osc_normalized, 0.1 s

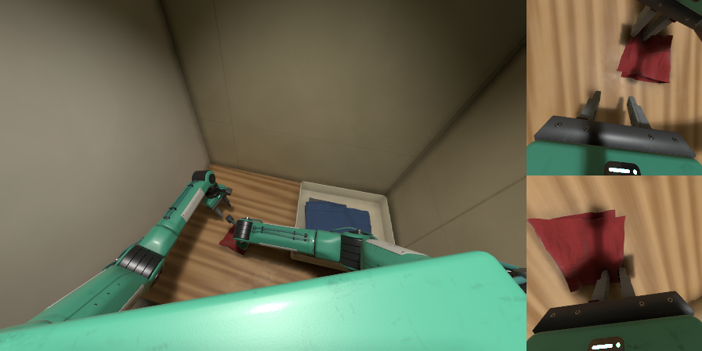R 470 0 21, 24 -6 -97, 76 -60 23, 19. L 598 100 77, -19 -25 -95, -79 61 0, 50. Base. Head -9 52. Camera 130 -11 906, 61 -9 -79, -15 -99 0

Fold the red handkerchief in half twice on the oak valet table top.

[-0.002, 0.003, 0.001, -0.006, 0.001, -0.006, 0.72, 0.000, 0.000, 0.000, 0.000, 0.000, 0.000, 0.09, 0.000, 0.000, 0.000, 0.000, 0.000]
